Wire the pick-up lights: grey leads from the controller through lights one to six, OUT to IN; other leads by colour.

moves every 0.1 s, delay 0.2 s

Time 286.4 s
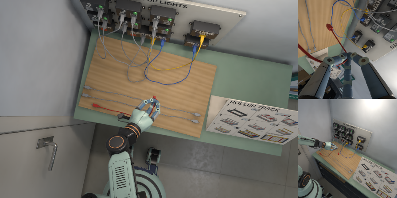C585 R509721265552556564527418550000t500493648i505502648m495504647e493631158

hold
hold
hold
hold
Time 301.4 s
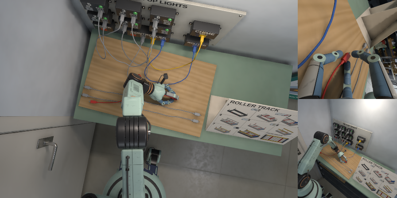C585 R537782276581554479504458409026t500478646i518511646m482510646e489676239

hold
Rm496500502
hold
Rt500496502
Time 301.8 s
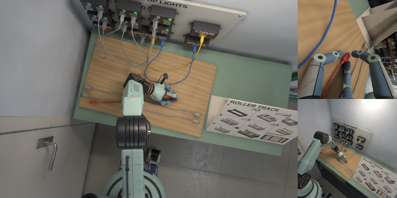C585 R537782276581554479504458409026t500479647i518511646m482511647e489676239

hold
hold
Rm496500501
Rt500496501
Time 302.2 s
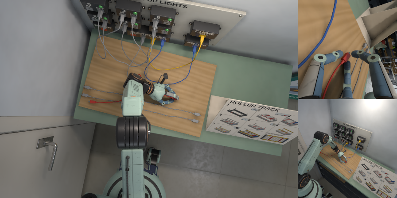C585 R537782276581554479504458409026t500479647i518511646m482511647e489676239

hold
Rm496500500
hold
Rt500497501
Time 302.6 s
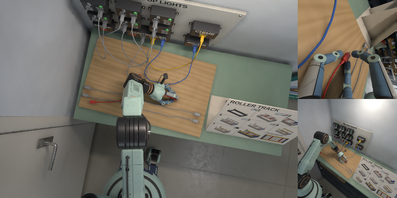C585 R537782276581554479504458409025t500479647i518511646m482511647e489676239

hold
hold
Rm496499501
hold
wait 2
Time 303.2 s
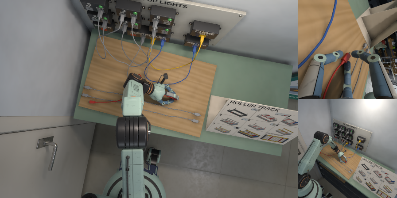C585 R537782276581554479504458409026t500479647i518511646m482511646e489676239

hold
hold
Rm497498501
hold
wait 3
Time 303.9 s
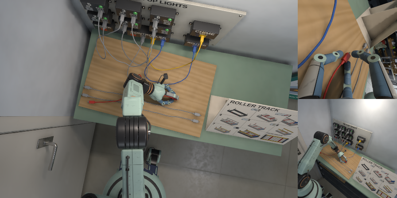C585 R537782276581554479504458409025t500479647i518511646m482511647e489676239

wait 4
Rm497497501
hold
hold
hold
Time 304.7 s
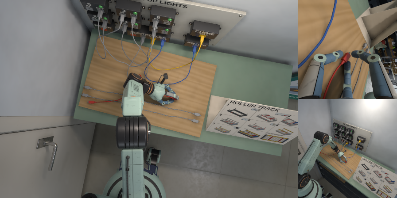C585 R537782276581554479504458409025t500479647i518511646m482511647e489676239

hold
hold
hold
Rt500497500
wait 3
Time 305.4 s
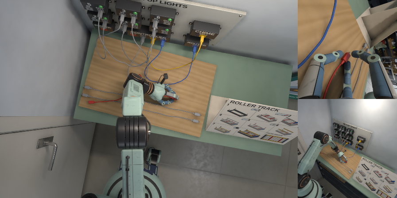C585 R537782276581554478504458409026t500479646i518511646m482510647e489676239

Rt500498501
Rm496498500
hold
Rt500499501
hold
R500500500
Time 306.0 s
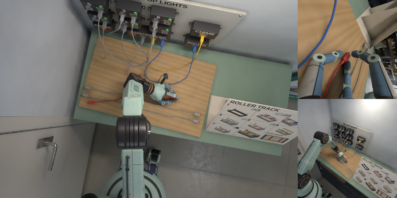C585 R537782276581554478504458409026t500479646i518511646m482510646e489676239

R499497500
R498492501t500499501
R496487501t500501500m499500500
R497487501m502502500
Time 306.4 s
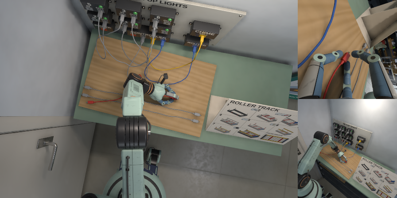C585 R537781276581554479504458409027t500478647i518511646m480509647e489676238

Rm503502500
R500499500
hold
hold
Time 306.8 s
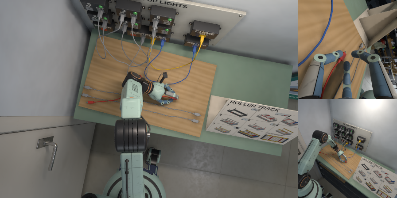C585 R536777276581554479504458409026t500479647i518511646m480510647e488673236

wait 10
R502506500
R503512499
R503512499
R502509499
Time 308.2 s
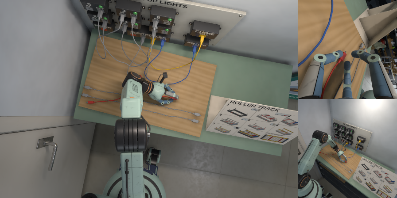C585 R536777276581554478504458409026t500479647i518511646m482510647e488674237

hold
R501501500
hold
hold
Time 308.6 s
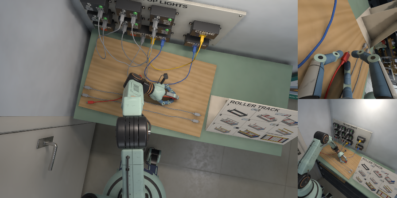C585 R537782276581554478504458409025t500479647i518511646m482511647e489676239

hold
hold
hold
hold
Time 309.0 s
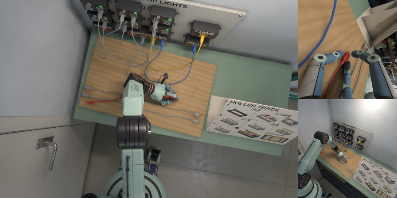C585 R537782276581554478504458409025t500479647i518511646m482511647e489676239

hold
hold
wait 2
R500497500
R498493500
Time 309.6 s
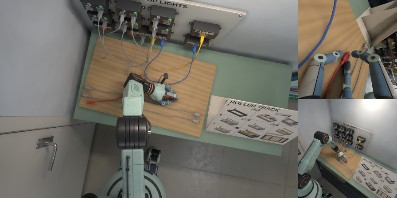C585 R537782276581554478504458409025t500479647i518511646m482511647e489676239

R493489502
R488488503
R486491504
R486495504
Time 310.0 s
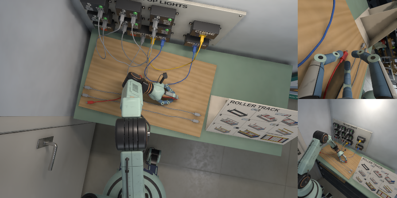C585 R536779276581554478504458409025t500479647i518511646m482510647e488674237

R491498503
R497500501
hold
R500500500
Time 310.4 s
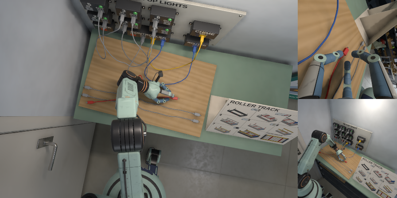C585 R530776277581554478504458409025t500479647i518511646m482510647e485674237

R501500500500499500500
R507503496500496500500
R514506493500493501500
R516509492500492501500
R514510493500493500500
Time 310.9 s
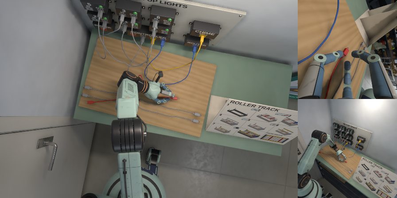C585 R532777277582554481506458409025t500479647i518511646m482510647e486673236

R509510495500496500500
R505509498
hold
hold
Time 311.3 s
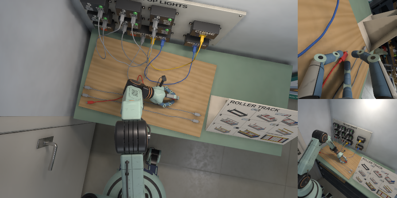C585 R538781274583555488515458410025t500479647i518511646m482510647e489672236

R500502499
hold
hold
Rt500498500
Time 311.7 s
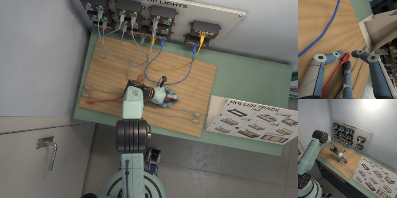C585 R538782274583555489515458410025t500480646i518511646m482511647e489673236

Rt500498501
Rt500497501m499498500
hold
hold
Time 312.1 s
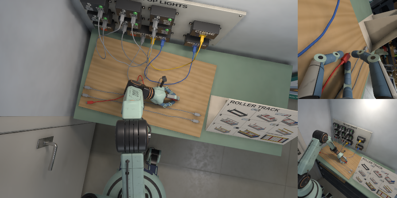C585 R538782274583555489515458410024t500480646i518511646m482511647e489673236

hold
Rt500497501m498498500
Rt500496501
hold
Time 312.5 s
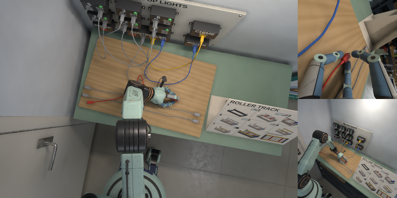C585 R538782274583555489515458410024t500480646i518511646m482511647e489673236

hold
R501502499499502500500
R501502498499505500500t500496502
R501502498500505500500
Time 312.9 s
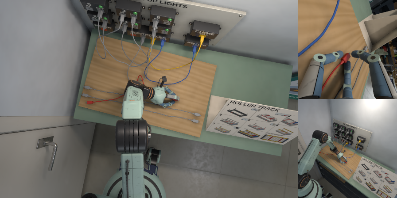C585 R538782274583555489515458410025t500480646i518511646m482511646e489673236

hold
Rm498499501
hold
hold
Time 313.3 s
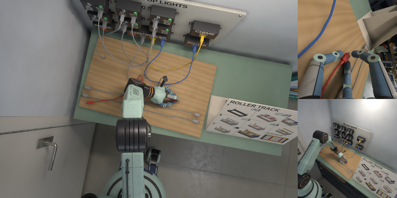C585 R538782274582555485511459410025t500479646i518511646m482510646e489673237

hold
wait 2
Rm497499501
Rt500504500i496498500m504497500
Rt500505500
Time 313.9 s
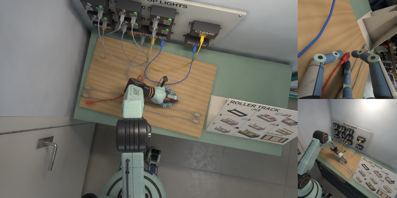C585 R538782273582554484510459410025t500479647i518511646m482510647e489673237

Rt500505500i496497500m505497500
Rt500505500i496497500m505497500
Rt500501500i499499500m502499499
Rt500506497i492495496m509494495
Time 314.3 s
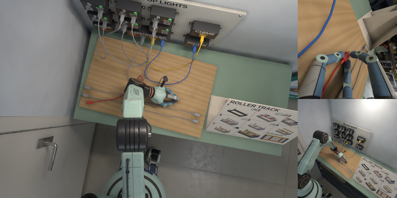C585 R538782273582555484510458410017t500483647i514508646m486509647e489674237

Rt500512493i485492490m517489488
Rt500514492i484491489m517488488
R500498500t500508496i496498497m508491494
R499494500t500509496i498499499m510489493
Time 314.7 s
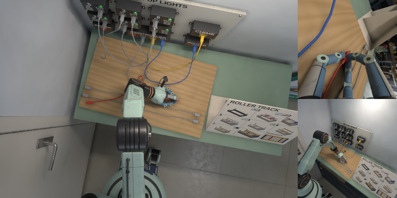C585 R538782273582555484510458410006t500486646i505503642m490509646e489674237

R497489500t500509495m511487492
R496486501t500510495
R497488501i498499499m510486492
hold
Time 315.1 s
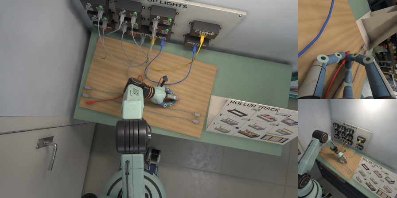C585 R537779273582555484510458410006t500486645i504502641m490509646e489672236

hold
hold
R500500500i498500500m510485492
R497497500500499500500
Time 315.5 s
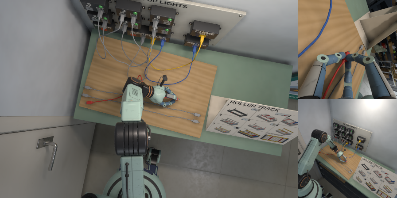C585 R537777274582555484510458410006t500486645i504502641m489509646e489670234

R492491501501497499500
R485486503503493498500
R476485505505490498500i499500500m510484491
R470485506506488498500
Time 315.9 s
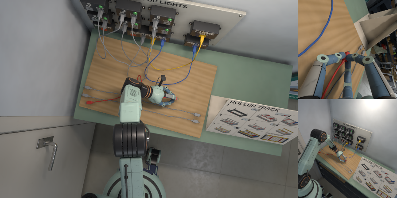C585 R535774274583554488513459410006t500486646i504502641m489508646e488669233

R466485507507485498500
R465485508508484498500
R464487508508484499500
R464490508508485500500t500511494i501501500
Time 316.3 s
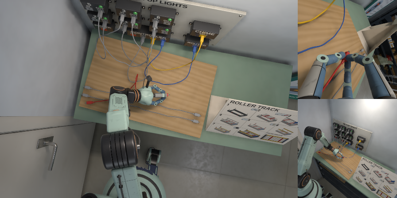C585 R521767278585551510531467411006t500485646i503502641m488508646e481662227

R463492510508485500500
R461494511508484500500
R460497512508484501500t500507497i502500501m507490495
R462498513508484502500
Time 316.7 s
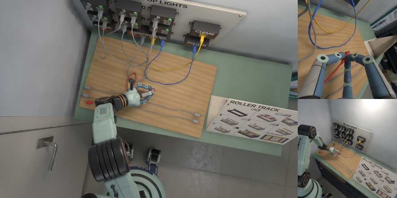C585 R505763283580548536551478417006t500485645i504503641m488508646e474657221

R465499514508484503500
R471500517507484503500
R478500521507484503500t500509496i499500499m507490494
R486499527507483504500t500510495i497499498m509488493
